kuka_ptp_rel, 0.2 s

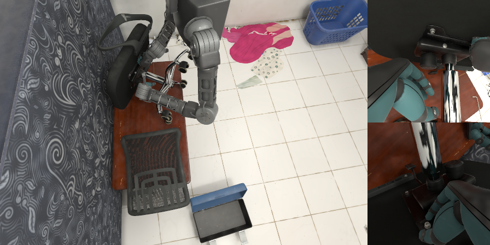R joints -8 11 -56 119 -41 -103 -35, 296 -106 689, 28 -85 -44, 50 52 -69, 10, tips 14 28 125, 15 64 125, 6 43 74, -10 40 66. L joints 2 41 -35 115 64 -73 33, 287 93 667, -69 -38 -62, -73 42 55, 22, tips 15 -29 124, 21 -66 126, 4 -66 125, -12 -66 122. Torso joints 244. Base. Camera 322 794 1839, -12 -32 -94, -95 32 1

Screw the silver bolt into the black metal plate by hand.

R: PTP_REL {A1 -0.10, A2 0.11, A3 0.02, A4 0.14, A5 -0.02, A6 -0.02, A7 -0.03}
R: GRIP(4.8)
R: SET_thumb({thumb_x -0.1, thumb_y 5.4, thumb_z -1.0})
R: SET_index({index_x 0.5, index_y -4.0, index_z 0.3})
L: PTP_REL {A1 -0.05, A2 -0.06, A3 -0.07, A4 0.05, A5 -0.09, A6 0.04, A7 0.08}
